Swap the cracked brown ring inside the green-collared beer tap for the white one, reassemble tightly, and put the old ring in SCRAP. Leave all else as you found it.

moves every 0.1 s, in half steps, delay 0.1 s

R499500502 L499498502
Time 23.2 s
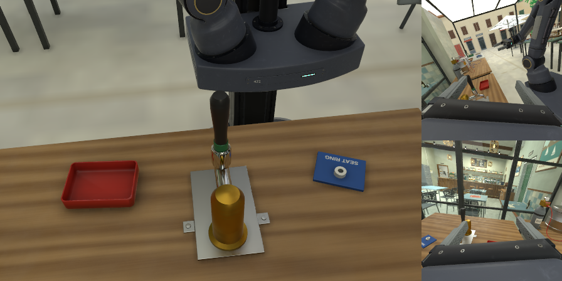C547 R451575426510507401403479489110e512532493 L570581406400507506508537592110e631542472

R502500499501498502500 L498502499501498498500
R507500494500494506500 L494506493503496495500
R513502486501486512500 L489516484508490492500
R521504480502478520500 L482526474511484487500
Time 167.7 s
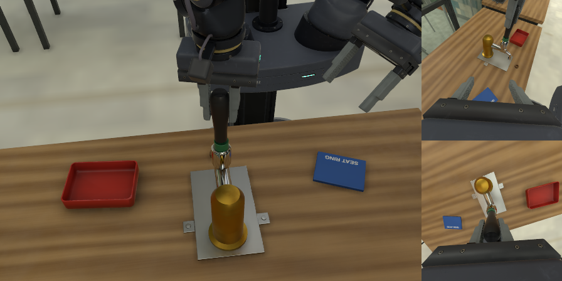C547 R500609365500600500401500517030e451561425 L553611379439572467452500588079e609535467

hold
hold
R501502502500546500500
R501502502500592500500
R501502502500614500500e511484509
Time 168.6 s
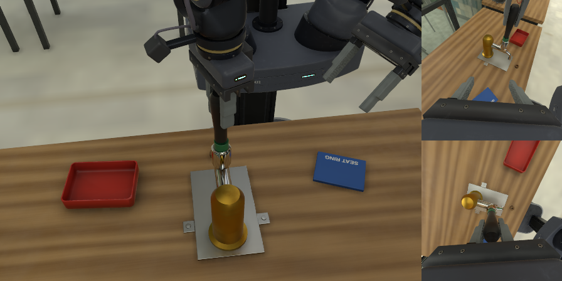C547 R500609365500600500463500593030e454556428 L553611379439572467452500588079e609535467

R499502502500620500500
R499502502500620500500
R499502504500616500500
R497502505500616500500
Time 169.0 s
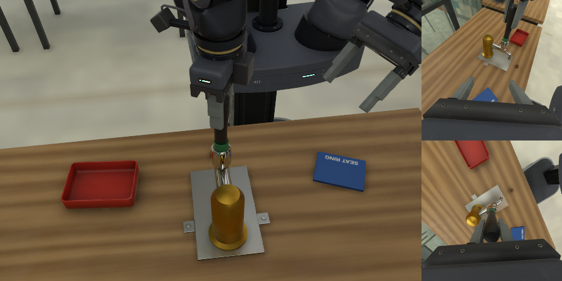C547 R500610365500600500545500589030e457552430 L553611379439572467452500588079e609535467

R497502505500618500500e511488509
R500502506500618500500
R500502506500620500500
R500502506500620500500
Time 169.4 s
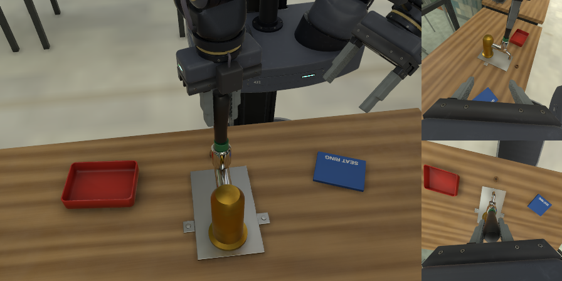C547 R500610364500600500593500537030e460549432 L553611379439572467452500588079e609535467

R500502506500618500500e512490507
R500502508500618500500
R502502508500618500500
R502502508500618500500
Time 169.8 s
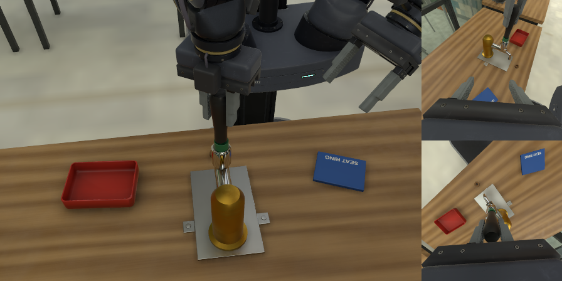C547 R500610364500600500590500455030e463547434 L553611379439572467452500588079e609535467

R502502506500616500500
R504502505500616500500e511494503
R504502505500616500500
R504502505500616500500
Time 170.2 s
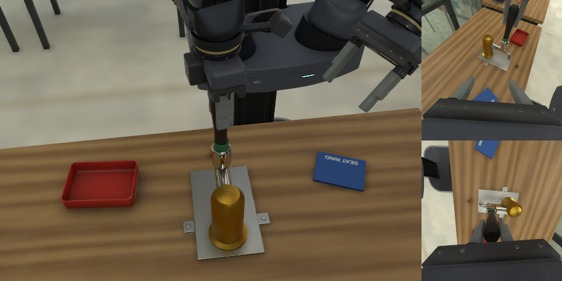C547 R499610365500600500527500404030e466544435 L553611379439572467452500588079e609535467

R504502505500618500500
R503502503500618500500
R503504503500612500511
R503502503500572500500
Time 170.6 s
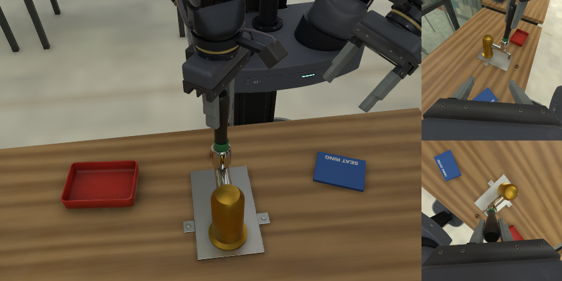C547 R499610365500600500439500421030e469542437 L553611379439572467452500588079e609535467

hold
R502502501
R501500502500492500500
R501498502500454500500e488506495 L501498504
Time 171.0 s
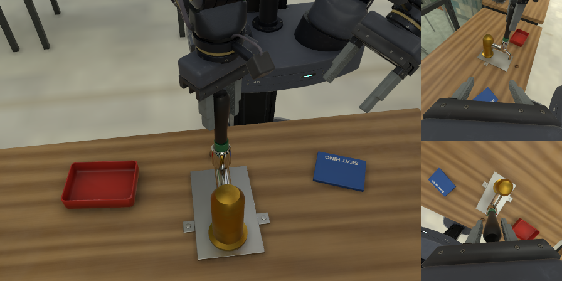C547 R500610365500600500423500436041e471542437 L553611379439572467452500588079e609535467

R501498502500412500500
R501498502500390500500
R501498502500386500500
R499498502500384500500
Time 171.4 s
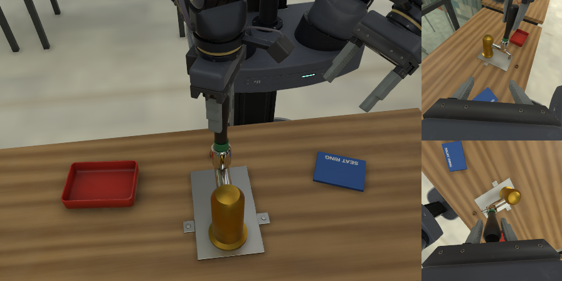C547 R500610365500600500475500403041e468543436 L553611379439572467452500588079e609535467

R499498502500382500500e481512491
R501498502500384500500
R501498502500384500500
R501498502500382500500
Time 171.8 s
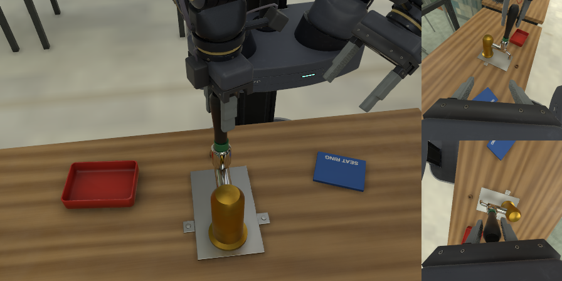C547 R500610365500600500546500411041e465545435 L553611379439572467452500588079e609535467

R501498502500384500500
R501498502500382500500e482516488
R501498502500382500500
R501500502500384500500
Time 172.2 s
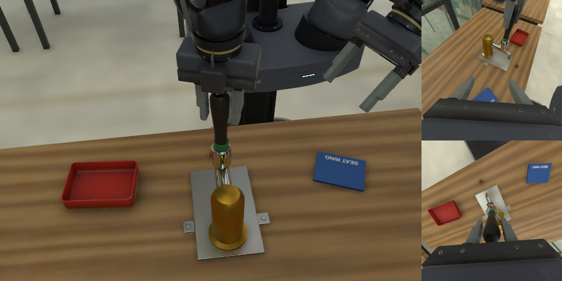C547 R500610365500600500599500485041e462547434 L553611379439572467452500588079e609535467

R501498502500382500500
R501498502500384500500
R501498502500386500500e484518488
R501498502500386500500
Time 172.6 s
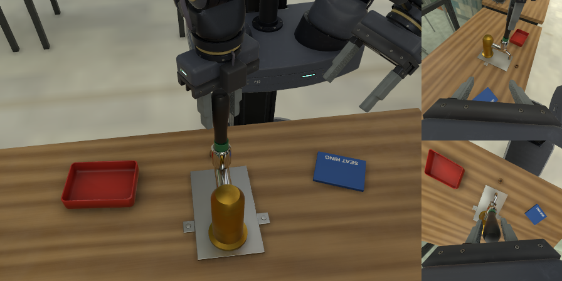C547 R500610365500600500577500564041e459550432 L553611379439572467452500588079e609535467

R499498502500384500500
R501498502498384501500e484520488
R501500502498382501500
R501498504500384500500
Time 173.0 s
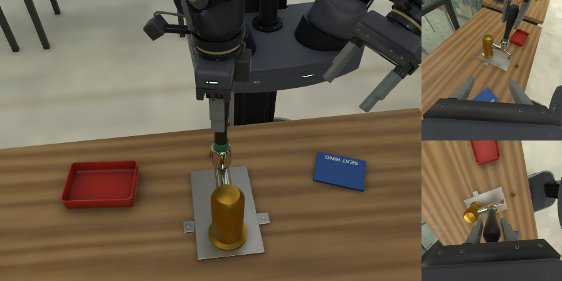C547 R500610365500600500505500600041e456553430 L553611379439572467452500588079e609535467

R501498504500384500500
R501498502500382500500e485524483
R501498502500382500500
R501498502500386500500
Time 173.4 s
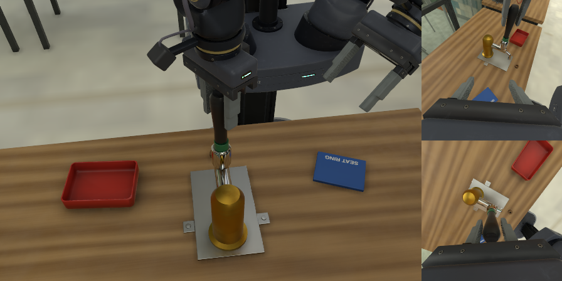C547 R500610365500600500429500571041e453557427 L553611379439572467452500588079e609535467

R501498502498384501500
R501498502498382501500e487526485
R501498502500392500500
R501500502500430500500
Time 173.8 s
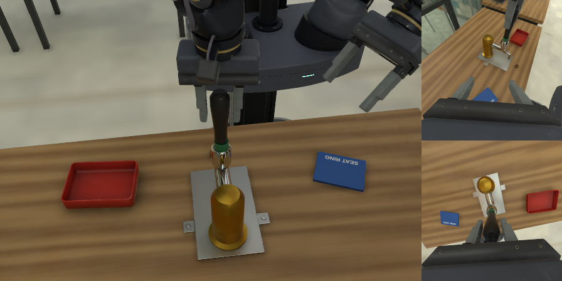C547 R500609365500600500400500495041e450562425 L553611379439572467452500588079e609535467

R501498502500472500500
hold
R501498502500500500480
R501500502
hold
